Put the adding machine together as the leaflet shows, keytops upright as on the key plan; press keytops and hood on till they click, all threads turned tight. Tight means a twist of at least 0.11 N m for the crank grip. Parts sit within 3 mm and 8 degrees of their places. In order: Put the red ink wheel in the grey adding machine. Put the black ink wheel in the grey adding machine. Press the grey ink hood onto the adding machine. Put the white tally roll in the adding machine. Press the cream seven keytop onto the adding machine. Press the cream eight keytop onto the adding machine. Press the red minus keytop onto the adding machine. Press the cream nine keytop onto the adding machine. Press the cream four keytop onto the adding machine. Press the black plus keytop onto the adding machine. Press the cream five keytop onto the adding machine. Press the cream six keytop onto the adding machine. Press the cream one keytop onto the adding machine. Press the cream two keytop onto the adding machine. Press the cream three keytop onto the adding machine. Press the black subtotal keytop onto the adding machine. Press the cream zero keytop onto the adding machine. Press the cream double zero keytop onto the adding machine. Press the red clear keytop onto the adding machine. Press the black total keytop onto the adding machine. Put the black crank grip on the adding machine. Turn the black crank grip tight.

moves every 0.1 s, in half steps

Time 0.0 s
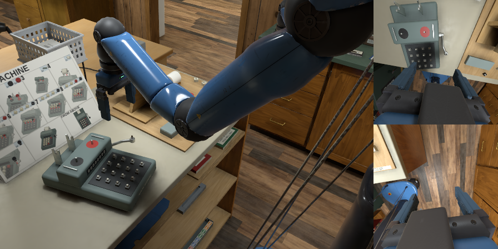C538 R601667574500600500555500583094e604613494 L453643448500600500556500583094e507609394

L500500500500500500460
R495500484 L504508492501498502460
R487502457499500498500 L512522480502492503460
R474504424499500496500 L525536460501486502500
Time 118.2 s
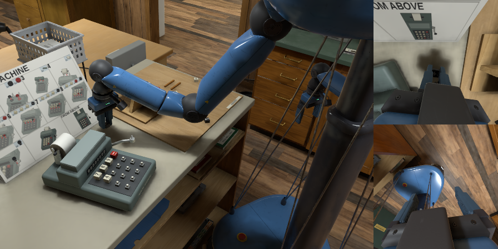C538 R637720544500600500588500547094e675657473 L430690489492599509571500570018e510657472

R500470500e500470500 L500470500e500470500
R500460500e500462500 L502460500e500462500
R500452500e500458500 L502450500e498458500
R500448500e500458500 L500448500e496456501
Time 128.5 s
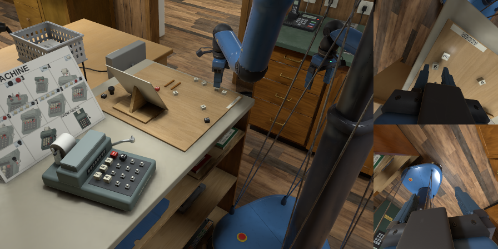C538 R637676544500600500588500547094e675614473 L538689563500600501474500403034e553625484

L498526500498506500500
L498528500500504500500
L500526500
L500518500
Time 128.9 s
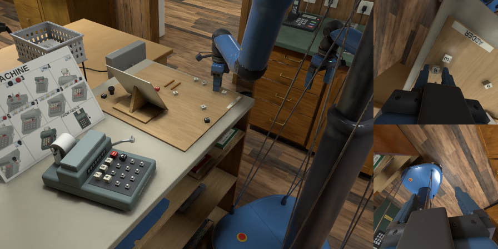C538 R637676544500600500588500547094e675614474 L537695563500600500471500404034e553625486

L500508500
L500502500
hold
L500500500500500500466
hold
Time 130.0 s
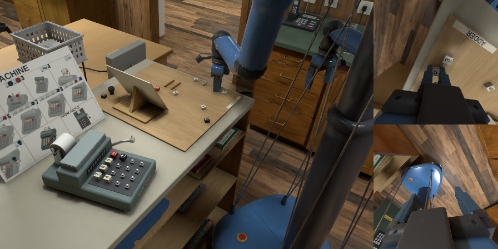C538 R637676544500600500588500547094e675614474 L537697563500600500471500404018e553625486

L500486498
L499470496500498500500
L492460485500492500500
L481454467500482500500
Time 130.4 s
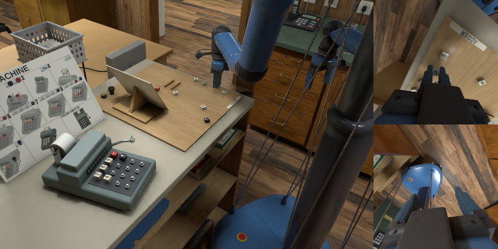C538 R637676544500600500588500547094e675614473 L536690561500600500476500403018e553625484

L462462439500464500500
L448474413500448500500
L442484400500438500500
L439490398498434500500
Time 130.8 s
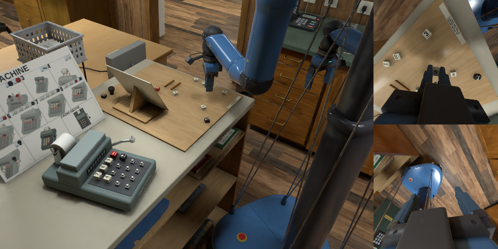C538 R637676544500600500588500547094e675614473 L525684542500600501516501401018e555627469

L440492400498434500500
L440492400498434500500
L440490400498434500500
L438488401498436500500
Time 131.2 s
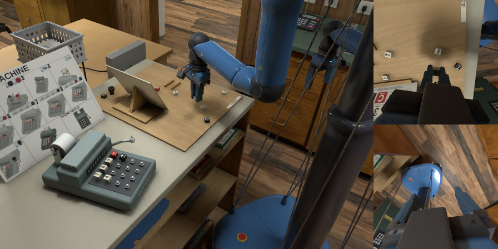C538 R637676544500600500588500547094e675614473 L512682520501600501561500421018e562627459

L438486401498436500500
L438486401496434501500
L436486401496434501500
L434484401498436502500
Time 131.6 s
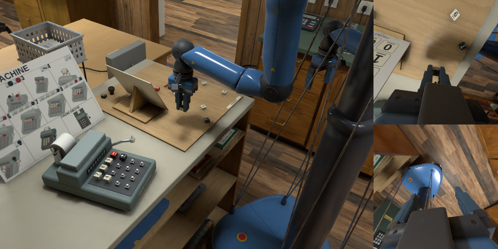C538 R637676544500600500588500547094e675614473 L498678498501600501592499460018e567627459

L436482401498436500500
L436482401496436501500
L434484401496436501500
L434486401498436500500
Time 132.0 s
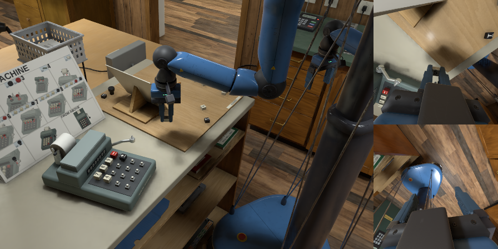C538 R637676544500600500588500547094e675614473 L484675476501600501600499508018e563627464

L434488401498436500500
L432490401498436500500
L432492401498434500500
L432496401498434502500
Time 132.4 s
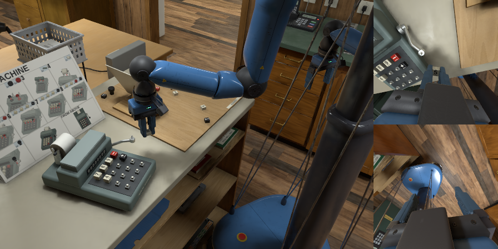C538 R637676544500600500588500547094e675614473 L470673454501600501584499554018e550627464

L430500402498434502500
L430502404498434500500
L432508405498436500500
L436514413498442500500
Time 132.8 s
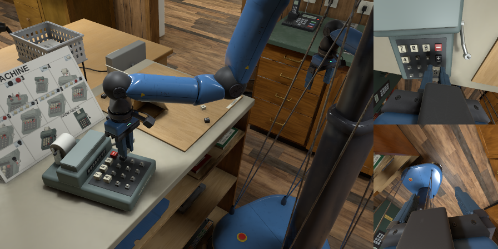C538 R637676544500600500588500547094e675614473 L456674433500600501549499587018e533624458

L447518432498458500500
L460520452498474502500
L478520475498488502500
L493518491
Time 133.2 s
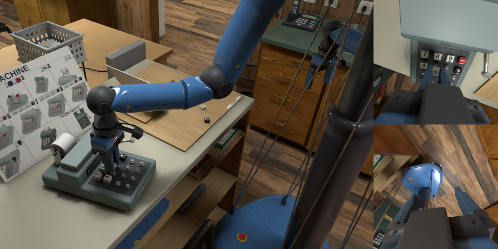C538 R637676544500600500588500547094e675614473 L449679424500600500533500594018e524620453

L500512500
L500508500
L500504500
hold
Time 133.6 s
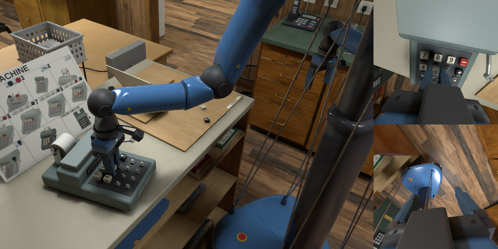C538 R637676544500600500588500547094e675614474 L449680425500600500533500594018e524620453

hold
L500506500
L502514500500498500500
L502518500
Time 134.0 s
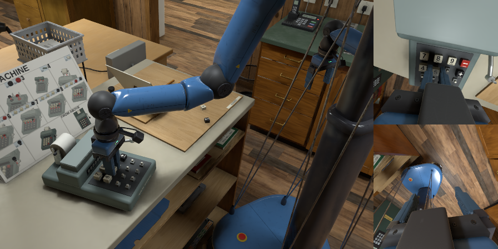C538 R637676544500600500588500547094e675614474 L449682424500600500533500595018e524620453

L502520502
L502524502
L502524500
L502528500
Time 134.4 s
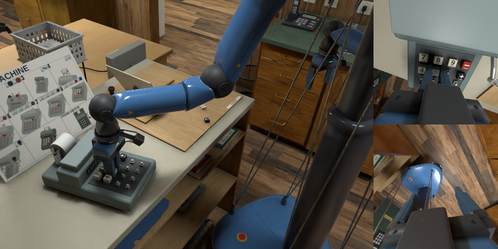C538 R637676544500600500588500547094e675614473 L449684424499600500533501595018e523620452

hold
L500518500
L500506500
L500502500
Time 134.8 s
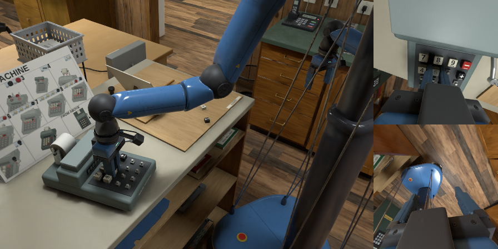C538 R637676544500600500588500547094e675614474 L449684424500600500533500595018e523620453

L500498500
hold
hold
L500496500
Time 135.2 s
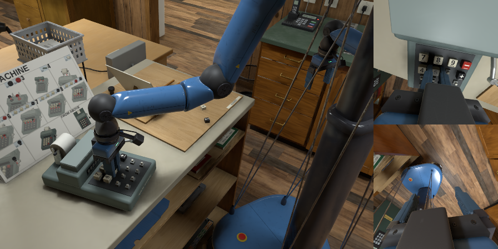C538 R637676544500600500588500547094e675614474 L449684424500600500533500595018e523620453

hold
hold
hold
L500498500500500500510
L500500500500500500504
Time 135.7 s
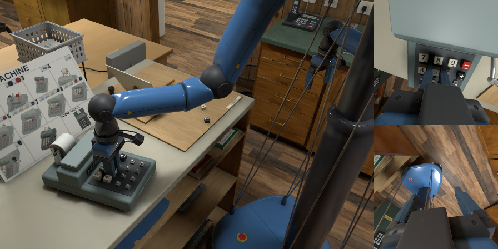C538 R637676544500600500588500547094e675614474 L449684424500600500533500595018e523620453

hold
hold
hold
hold
